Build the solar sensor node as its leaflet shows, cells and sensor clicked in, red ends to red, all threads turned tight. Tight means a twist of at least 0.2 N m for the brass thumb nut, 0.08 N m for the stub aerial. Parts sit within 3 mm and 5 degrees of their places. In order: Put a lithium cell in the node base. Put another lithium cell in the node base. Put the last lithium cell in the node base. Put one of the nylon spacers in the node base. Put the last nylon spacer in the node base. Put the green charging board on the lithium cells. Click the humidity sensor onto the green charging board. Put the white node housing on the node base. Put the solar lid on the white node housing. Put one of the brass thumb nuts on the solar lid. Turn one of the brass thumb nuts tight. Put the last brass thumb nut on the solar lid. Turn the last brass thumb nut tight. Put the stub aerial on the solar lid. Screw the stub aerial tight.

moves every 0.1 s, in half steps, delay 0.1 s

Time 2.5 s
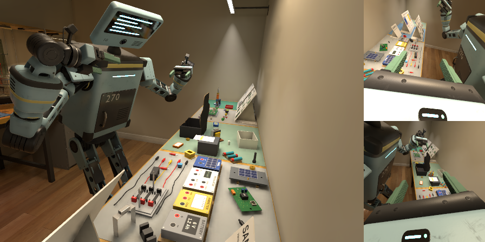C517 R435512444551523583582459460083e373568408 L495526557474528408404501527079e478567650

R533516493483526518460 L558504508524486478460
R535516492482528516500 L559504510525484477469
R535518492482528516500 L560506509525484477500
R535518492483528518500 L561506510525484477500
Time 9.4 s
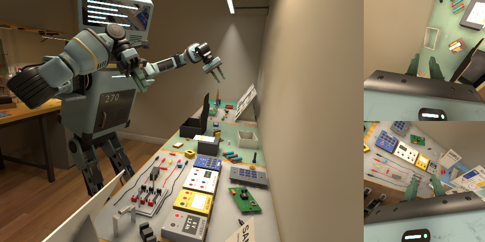C517 R469529430555579472529451418036e394526397 L562530566559579484423561517026e493504640

B515473492
B516469491
B518466491
B519465490
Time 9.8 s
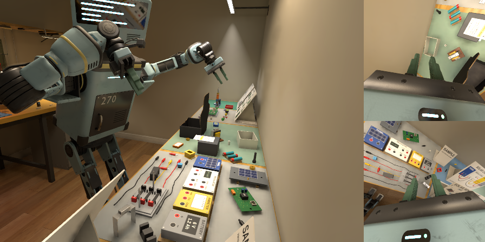C517 R467529415554579471527451417036e391526384 L563530549559579483423561519026e496504625

B520464489
B520463489
B520463490
B520464490
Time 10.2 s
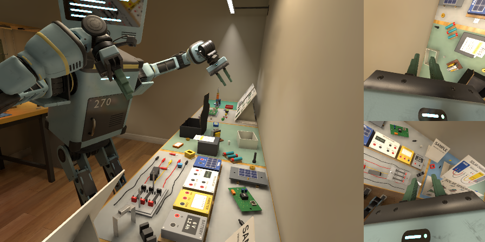C517 R463529394553579469524451416036e386526366 L563530525559579481424561521026e499504604

B519466490
B517468491
B515471492
B513475493
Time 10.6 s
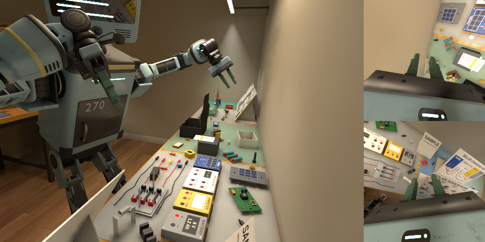C517 R459530375552579468522451416036e382526349 L563530503558579480425561524026e501504583

B511480494
B509484495
B507489496
B503494498
